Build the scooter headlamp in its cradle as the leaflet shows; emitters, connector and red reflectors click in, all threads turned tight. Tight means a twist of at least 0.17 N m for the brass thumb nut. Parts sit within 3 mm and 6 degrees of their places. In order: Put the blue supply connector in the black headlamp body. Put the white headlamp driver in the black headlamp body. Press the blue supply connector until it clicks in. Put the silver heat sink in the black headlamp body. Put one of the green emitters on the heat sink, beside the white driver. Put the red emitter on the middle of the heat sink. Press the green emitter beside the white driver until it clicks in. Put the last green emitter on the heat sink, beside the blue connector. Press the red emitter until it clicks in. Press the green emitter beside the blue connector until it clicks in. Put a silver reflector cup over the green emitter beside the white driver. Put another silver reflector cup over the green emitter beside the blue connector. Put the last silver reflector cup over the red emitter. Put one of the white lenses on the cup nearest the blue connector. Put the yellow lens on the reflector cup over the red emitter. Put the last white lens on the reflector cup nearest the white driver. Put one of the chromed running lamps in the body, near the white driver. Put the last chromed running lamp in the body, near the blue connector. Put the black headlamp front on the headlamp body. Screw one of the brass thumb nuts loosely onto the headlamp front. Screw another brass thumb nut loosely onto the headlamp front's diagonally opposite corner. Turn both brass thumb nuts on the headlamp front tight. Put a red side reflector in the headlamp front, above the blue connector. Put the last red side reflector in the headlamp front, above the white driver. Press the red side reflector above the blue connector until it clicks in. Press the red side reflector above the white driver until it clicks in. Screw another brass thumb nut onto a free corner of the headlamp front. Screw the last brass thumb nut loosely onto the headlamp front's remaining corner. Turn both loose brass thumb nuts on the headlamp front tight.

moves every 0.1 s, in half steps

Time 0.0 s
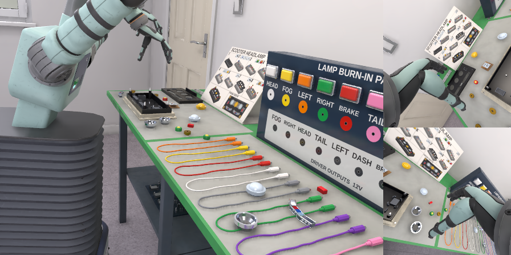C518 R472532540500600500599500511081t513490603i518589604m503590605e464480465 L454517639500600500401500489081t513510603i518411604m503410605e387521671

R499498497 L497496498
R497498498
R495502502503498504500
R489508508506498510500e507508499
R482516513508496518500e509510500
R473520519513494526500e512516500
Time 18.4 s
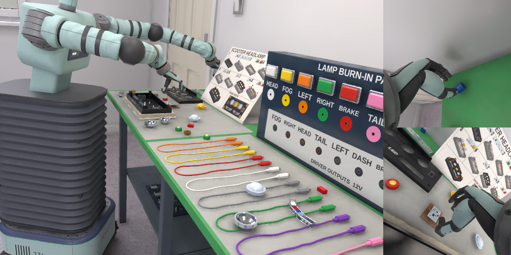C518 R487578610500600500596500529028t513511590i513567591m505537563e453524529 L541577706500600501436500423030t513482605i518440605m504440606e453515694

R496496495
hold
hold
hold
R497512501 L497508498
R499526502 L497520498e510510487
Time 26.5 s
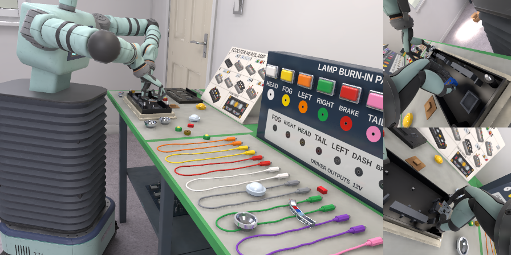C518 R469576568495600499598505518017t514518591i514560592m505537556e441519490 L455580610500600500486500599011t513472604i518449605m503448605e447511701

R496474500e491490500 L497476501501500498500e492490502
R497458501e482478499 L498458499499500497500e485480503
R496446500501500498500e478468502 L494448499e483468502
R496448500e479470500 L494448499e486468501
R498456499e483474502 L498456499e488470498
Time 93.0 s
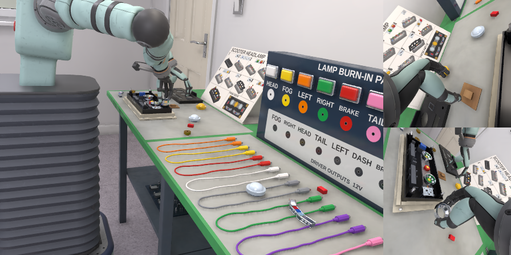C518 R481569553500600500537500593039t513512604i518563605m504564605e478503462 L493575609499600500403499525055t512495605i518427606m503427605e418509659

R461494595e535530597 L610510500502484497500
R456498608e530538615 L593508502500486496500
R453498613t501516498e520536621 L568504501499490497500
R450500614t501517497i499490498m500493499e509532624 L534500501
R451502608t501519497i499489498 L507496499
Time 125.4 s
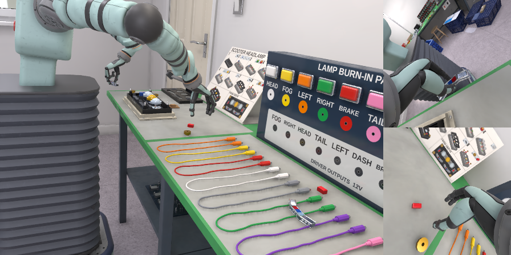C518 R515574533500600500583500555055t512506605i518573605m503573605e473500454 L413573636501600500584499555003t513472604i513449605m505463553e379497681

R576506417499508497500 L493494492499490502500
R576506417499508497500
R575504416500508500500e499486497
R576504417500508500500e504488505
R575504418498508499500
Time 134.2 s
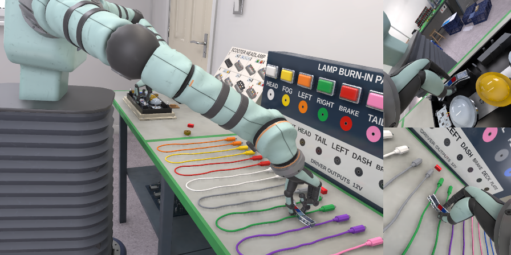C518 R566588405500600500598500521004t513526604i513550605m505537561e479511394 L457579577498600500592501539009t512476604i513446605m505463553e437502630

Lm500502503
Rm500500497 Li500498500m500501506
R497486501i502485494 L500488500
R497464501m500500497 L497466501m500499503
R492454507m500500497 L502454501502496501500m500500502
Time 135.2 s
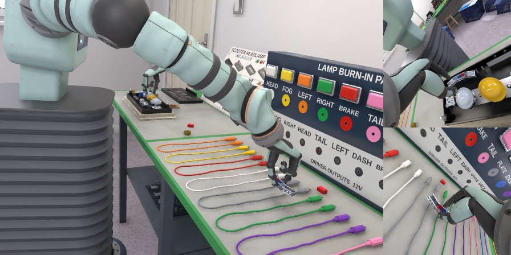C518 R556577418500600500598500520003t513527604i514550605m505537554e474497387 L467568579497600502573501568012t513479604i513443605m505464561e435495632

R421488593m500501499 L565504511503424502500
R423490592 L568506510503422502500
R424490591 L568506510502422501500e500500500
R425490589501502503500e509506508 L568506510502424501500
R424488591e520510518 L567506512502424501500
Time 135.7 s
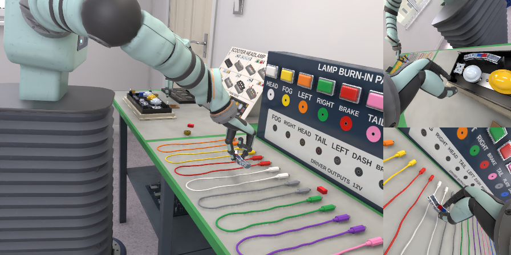C518 R536575443500600500598500518004t513527604i514550605m505538553e472497386 L485570581492600500509500600013t513479604i513443605m505464562e434495632

R424488591 L567506512502422501500
R425488589500502500500 L567506512501422503500
R425490589 L568506510499422502500
R425490589 L568506510499422502500
R425488589 L566506509499422502500e524482490
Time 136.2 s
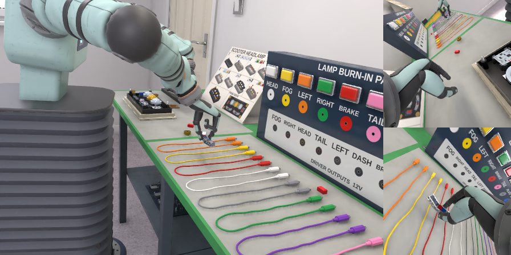C518 R516572469501600500599500517004t513527604i514550605m505538553e480505394 L504573584490599494440499580013t513479604i513443605m505464562e436496631

R425488589502502501500e547536572 L566506509500422500500e538472482
R425490589e546536585 L566506509500422500500e551462474
R427490585 L563504510497426501500
R431488578 L558504507497432501500e548490472
R438490571 L552502506498438499500e527524485
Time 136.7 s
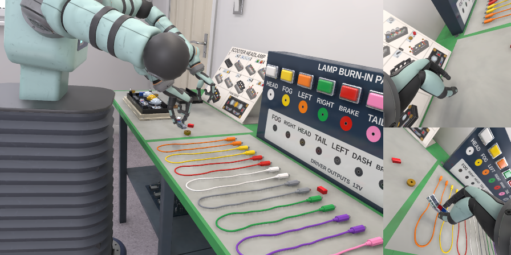C518 R496570493500600500599500516004t513527604i514550605m505538553e492515417 L522575587494599486402497522013t513479604i513443605m505464562e448488624

R447492562500502500500t504516494 L546502507499446497500e520534488
R459492548 L536500506499456497500
R477494524 L520498502501476498500
R491496504
hold
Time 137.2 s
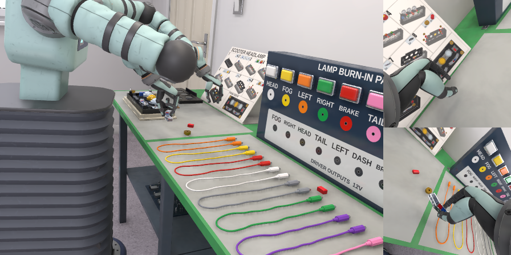C518 R488569504500600500599500515004t515527604i514550605m505538553e495518432 L530576588500599484400498490013t513479604i513443605m505464562e451493623

Rt501516495
hold
hold
L497498496
R499500497
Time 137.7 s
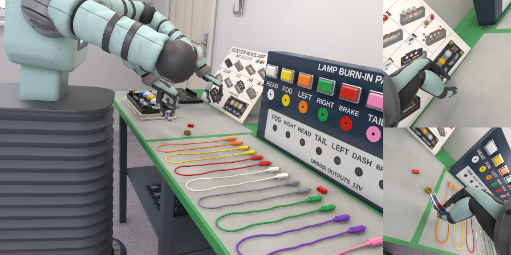C518 R488569503500600500599500515004t515527604i514550605m505538553e495518432 L530576588500599485400498491013t513479604i513443605m505464562e451494623

L497496496
hold
Rt500516494
hold
B500503501
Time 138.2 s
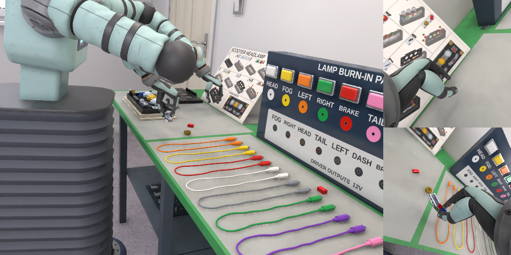C518 R488569503500600500599500515004t514527604i514550605m505538553e495519431 L530576588500599485400498491013t513479604i513443605m505464562e451494623

B498510504
B496521508
R494496506498500499500 B494531513
B492540516
B490549519
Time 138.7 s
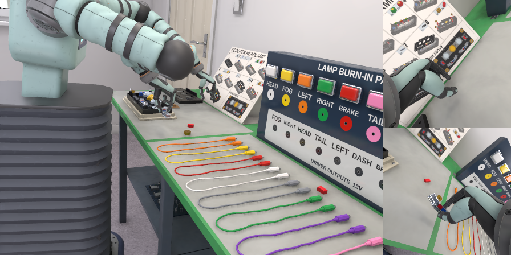C518 R485569515500600500598500518004t514527604i514550605m505538553e493519448 L524575601500599485401498488013t513479604i513443605m505464562e441494637

R496496503 B489555522
B488560525
B487563526
B487565526
B487565526
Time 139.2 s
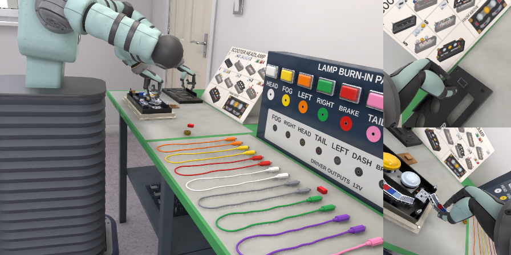C518 R471569554500600500596500527004t514527604i514550605m505538553e485519488 L502576643501599485402498479013t513479604i513443605m505464562e416494672

B487563525
B488559524
B489553522
B491547519
B493539516
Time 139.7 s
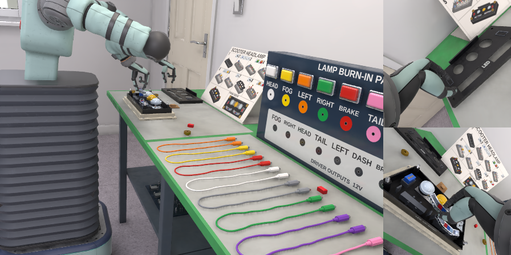C518 R452569594500600500593500536004t514527604i514550605m505538553e474519525 L474576686503599485405498469013t513479604i513443605m505464562e390494702

B494530512
B496520508
B498510504
hold
hold
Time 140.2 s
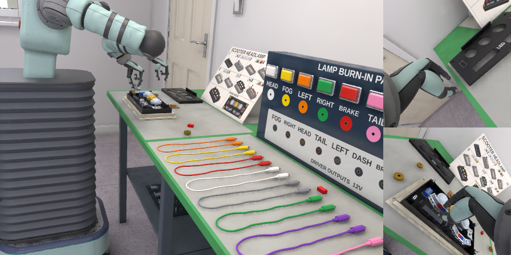C518 R446569604500600500592500539004t514527604i514550605m505538553e470519536 L466576697504599485406498467013t513479604i513443605m505464562e381494711

hold
hold
hold
hold
hold
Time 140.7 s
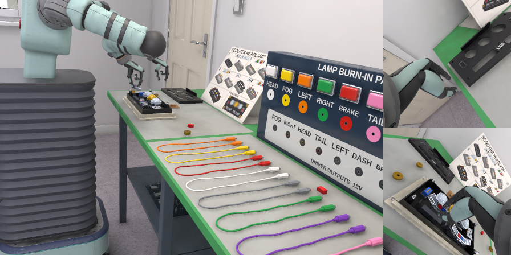C518 R446569604500600500592500539004t514527604i514550605m505538553e470519536 L466576696503599485406498467013t513479604i513443605m505464562e381494711

hold
R499512497501496498500
R498526499501492498500
R498530499501492498500
R499530497
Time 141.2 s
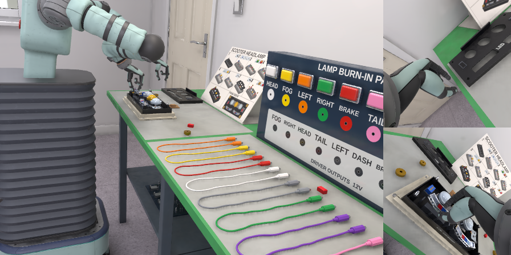C518 R446574604501600500590499543004t514527604i514550605m505538553e469522535 L466576696503599485406498467013t513479604i513443605m505464562e381494711

R497522496
R497514498
R498508499
R499504497
R499502497
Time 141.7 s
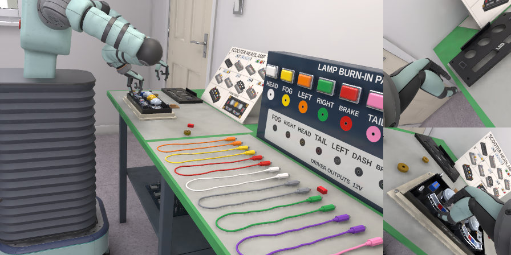C518 R446579604501600500590499543004t514528604i514550605m505538553e468525534 L466576696503599485406498467013t513479604i513443605m505464562e381494711

hold
hold
Rt500516495
Lt500503501i500495501m500500504
Lt500513502i500485502m499496518
Lt500524501i500474500m498477536
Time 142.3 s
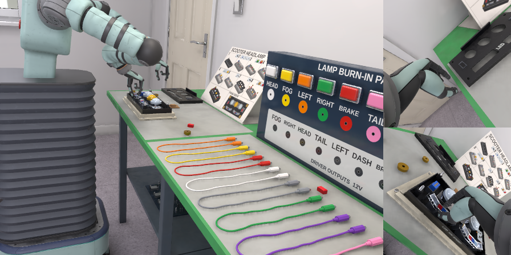C518 R446579604501600500590499543004t514527604i514550605m505538553e468525534 L466576696503599485406498467018t513482605i513438606m505464567e381494711

Lt500528498i503474498m497456538
Lt500521497i503482497m498455525
Li504491498m500465509
Lm501482501
hold
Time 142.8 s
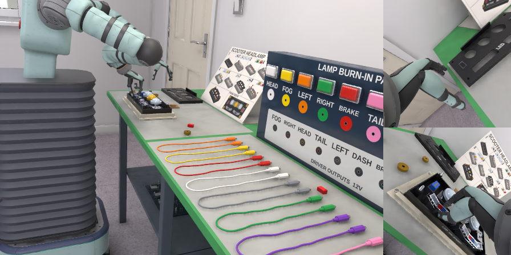C518 R446579604501600500590499543004t514527604i514550605m505538553e468525534 L466576696503599485406498467081t513509603i516411604m503416606e381494711

hold
Rt500512496i501488496 Lt500493501i501503501m500502500
Rt500504499i500496499 Li500505501m500504499
Rt500499500i500501500 Li500504501m500504500
Rt500498500i501501500 Li500505500m500505500
Rt500498500i500501500 Lt500496501i500502501m500501501
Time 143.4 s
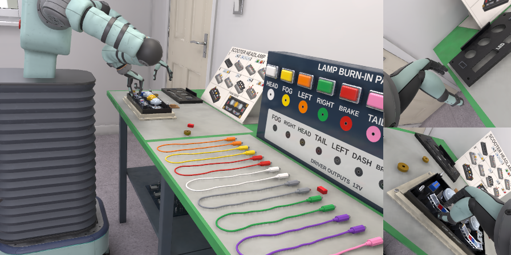C518 R446579604501600500590499543006t513526605i513552605m505538553e468525534 L466576696503599485406498467076t513503604i518416605m503415605e381494711

Rt500498500i500502500 Lt500491501i500506501m500503500
Rt500496500i500504500 Lt500501500i500501500
hold
Rm500499503 Lt500505499
hold
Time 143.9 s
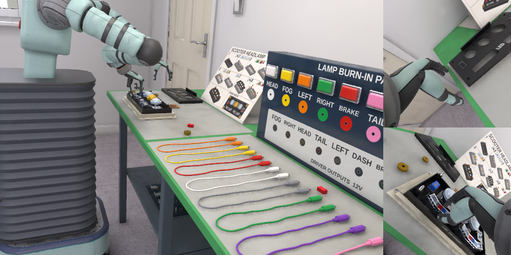C518 R446579604501600500590499543011t513523604i514556605m505538553e468525534 L466576696503599485406498467071t513502605i518419606m504418605e381494711

R497494498
R497476498t500497500 L505498498500496500500
R501458498t500499500m500500503 L515498502498492499500
R508454502502500501500i499501500m500500504 L523500504498490499500
R518460505m500500505 L527500506498486499500
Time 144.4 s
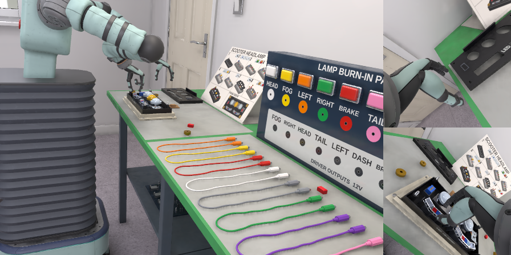C518 R447572604501600501590499543013t513521604i514556605m505537558e469521534 L470576697504599484407498462072t513503604i518419606m504418605e383495710

R547474515503504502500m500500504 L529500505498486499500
R577488527507506504500m500500502e509474480 L528500504497486498500
R598500534509506505500m500500502 L523500504498488499500
R607506539509508505500 L517500503498490499500
R611508539509508505500
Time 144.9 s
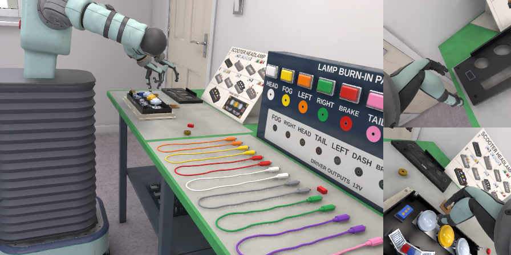C518 R465570611498600505592500539013t513521604i513557605m505536562e471516530 L476577698507598483412497452072t513503604i518419606m504418605e389498707

R613508540510508503500
R613508540511508504500e501498519
R610510541511508504500e500498530 L498496499
R607512539510508503500e496504539
R596516533510506503500e493510544
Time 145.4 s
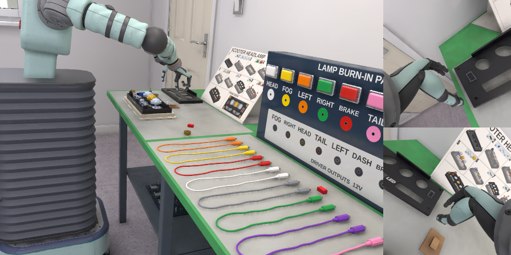C518 R499574623493599514595503531013t513521604i513557605m505536562e471515536 L477577699507598482413498451072t513503604i518419606m504418605e389498707

R563518522507504499500
R527514508
R506508501
hold
hold
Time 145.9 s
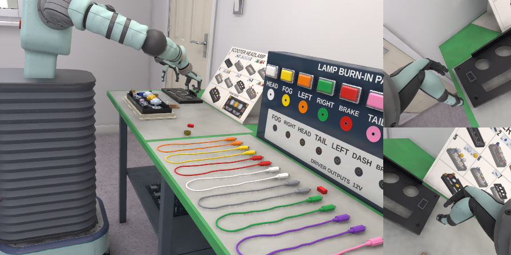C518 R508577627493598517595502530013t513521604i513557605m505536562e470517541 L477577699507598482413498451072t513503604i518419606m504418605e389498707

hold
Rt500499500i500502500
Rt499493502i500509502m499501510
Rt499482502i500521501m499509527
Rt500473500i503526499m498533540
Rt501475497i503523497m499550533
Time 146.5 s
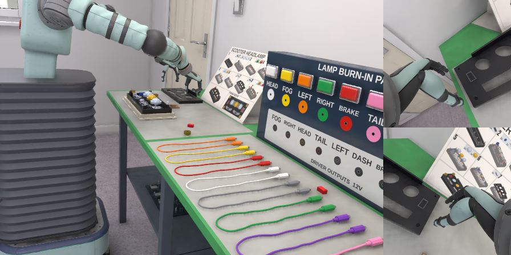C518 R508577627493598517596502530041t512506606i513576607m504544588e470517541 L477577699507598482413498451072t513503604i518419606m504418605e389498707

Rm499540517
Rt500492498i503506499m500525503
Rm500511499
hold
Rm500504500
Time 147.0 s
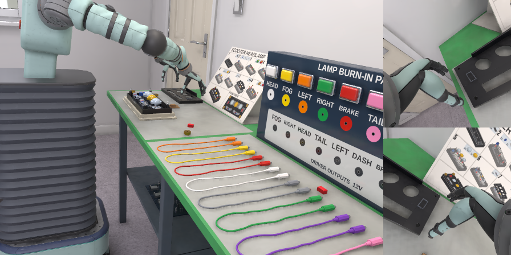C518 R508577627493598517596502530081t513490603i518589604m503588605e470517541 L477577699507598482413498451072t513503604i518419606m504418605e389498707

hold
R499504497t500504501i500493501m500495500 L497504496
R499518497502502501500m500495500 L499518497
R497526498t500505501 L498526499
R497530498i500499500m500499500 L498528499
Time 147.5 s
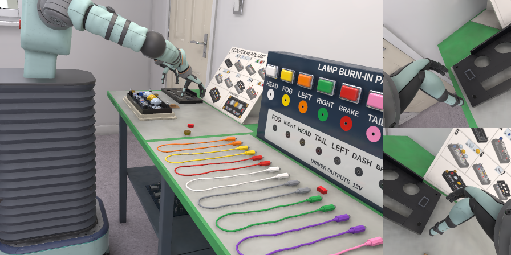C518 R508580626493598518596502529078t513493604i518583605m503585605e469520541 L477580699507598482413497451072t513503604i518419606m504418605e390500706

R498528499t500507501i500497501m500498500 L499526497
R499522497t500502500i500499500 L497524496
R497518496t500504501i500497500 L497518496
R497514498t500510501i500493500m500496500 L498514499
R498506499500500500500t500499500i500502500m500498500 L498508499
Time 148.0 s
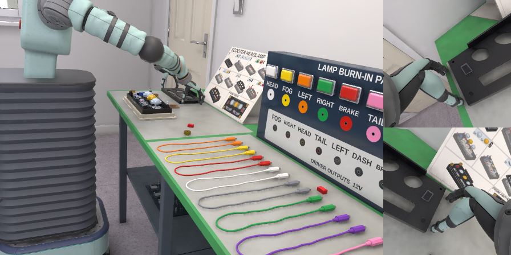C518 R508588627493598518596502529068t513500605i518578606m503583605e467523543 L477588699507598482413497451072t513503604i518419606m504418605e391505705

Rt500497499i500503500
hold
hold
R495502504t500501500i500498500m500496501 L502500492502502501500t500496500i500502499m500503500
R492502509499500502500t500507500i500493500m500491500 L505500487t500490500i500507499m500509500
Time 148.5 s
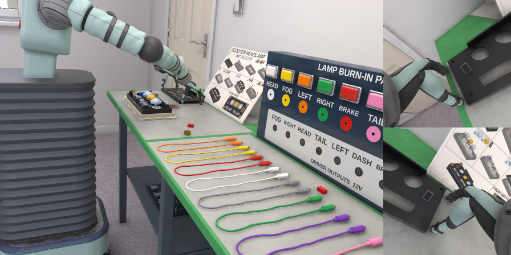C518 R508588627493598518596501529072t513497605i518581606m503583605e467524543 L477588698507598483412498452071t513502604i518419606m503418605e391506705

R491502511t500512500i500489500m500487501 L504500484t500488500i500511499m500513500
R492502509t500511500i500490500 L503500486t500497500i500501500m500502500
R493502508t501500500i500501500m500499501 L502500488t500498500i500501500m500502500
Rt502500500i500501500m500498500 L501500489t501498501i500501501m500502501
R494504503t503500500i500501500m501498500
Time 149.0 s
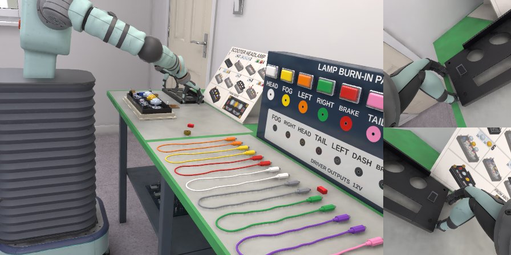C518 R507588629494598517596501529055t510506604i517573606m503575605e467524545 L478588696507598484412498452055t510493604i517426605m503425604e392506704

R494500503 L502498492t503498500
R494490503 L500490491i501502500
R495476502 L500476491e504480500
R495448497 L498448487498500499500
R488428489e518462480 L491428479
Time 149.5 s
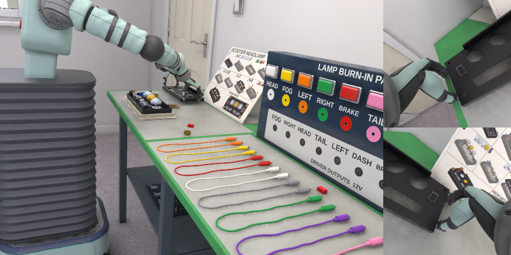C518 R507583629493598517596502529053t509507604i517572606m504573605e468521544 L479583696507598483412498452053t509492604i517426605m503427606e391502705

R479432468e519462462 L484432459
R473448450 L476446441
R467466431 L470466422
R462480417 L467480408
R457486412 L462486403
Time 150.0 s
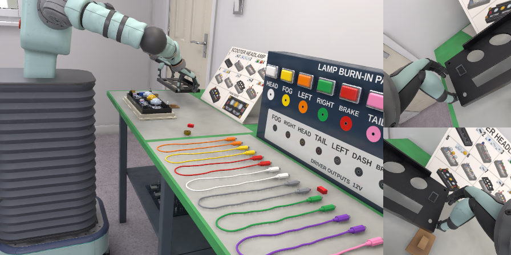C518 R500572614493598518596502529053t509507604i517572606m504573605e471515525 L471572681507598483413498451053t509492604i517426605m503427606e388496708

R456488411 L459486401
R456488411 L459486401e519504490
R456488411 L459488401e529502484
R456490411 L461488402
R458490410 L461488402
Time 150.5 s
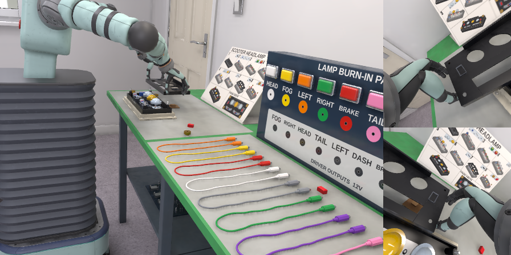C518 R489570592493598518596502529053t508507604i517572606m504573605e466510501 L461570658507598483413498451053t509492604i517426605m503427606e392497705

R457488412e468462422 L461488402
R457488412 L460490404
R457494414 L459494406
R460500420 L462498412
R470504447 L474504440
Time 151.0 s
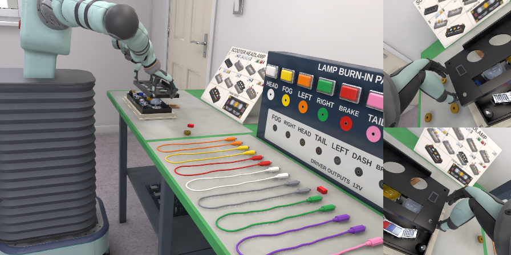C518 R478569565493598518596502529053t508507604i517572606m504573605e454500480 L449568632507598483413498451053t509492604i517426605m503427606e404502696

R483508477 L486508467
R491506495 L493506487
hold
hold
hold
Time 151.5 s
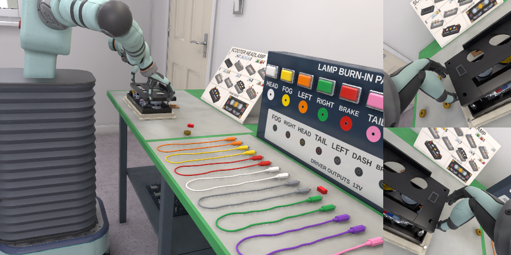C518 R476571562492598517596502529052t508507604i516572606m504573605e451499478 L448570628507598483413498451053t509492604i516426605m503427606e406504693

R488494500 L491498492
R480494498 L484498491e505500496
R479496497 L483498490e505498496
R480498498 L484498491
R486506501 L490508494
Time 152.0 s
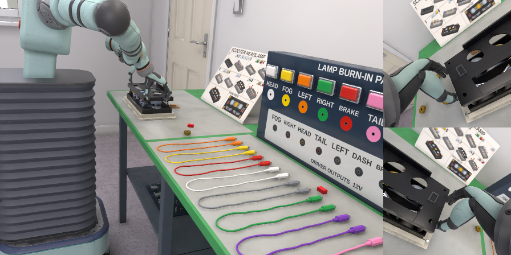C518 R473570560493598517596502529052t508507604i516572606m504573605e450499477 L445570627507598483413498452053t509492604i516426605m503427606e406505693

R491516504 L495518497
R495512504 L497512496
hold
hold
hold
R495498504 L499500497
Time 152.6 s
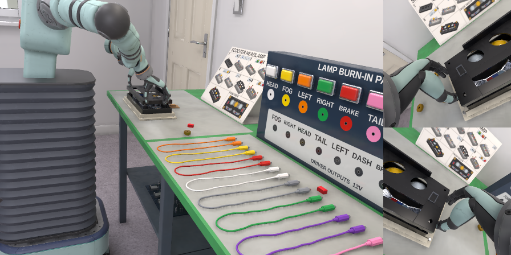C518 R472573560492598517596502529052t508507604i516572606m504573605e450501477 L444573627507598483413498452053t509492604i516426605m503427606e406507692

R494502506 L500504500
R494506506 L500506500
R495508504 L501508498
R495510504 L499510497
R495510504 L497510496
